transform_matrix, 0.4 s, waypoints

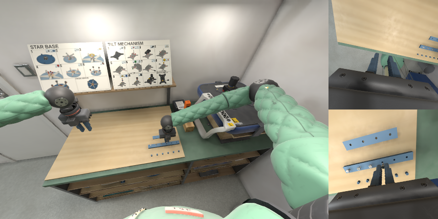R 573 -70 809, 0 0 -100, 6 -100 0, 10. L 536 371 1059, 0 0 -100, 6 -100 0, 26. Base. Head -6 43. Camera 145 -5 1533, 72 -7 -69, -10 -100 0
right matrix: 0.998 0.062 0.001 0.573 0.062 -0.998 0.000 -0.070 0.001 0.000 -1.000 0.809; gripper: 0.010
left matrix: 0.998 0.062 -0.002 0.536 0.062 -0.998 0.001 0.371 -0.002 -0.001 -1.000 1.059; gripper: 0.026
base: 0.000 0.000 0.000
head: -0.100 0.749

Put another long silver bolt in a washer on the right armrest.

right matrix: 0.998 0.063 -0.001 0.569 0.063 -0.998 -0.001 -0.169 -0.001 0.001 -1.000 0.926; gripper: 0.000
left matrix: 0.998 0.062 -0.002 0.535 0.062 -0.998 0.001 0.370 -0.002 -0.001 -1.000 1.060
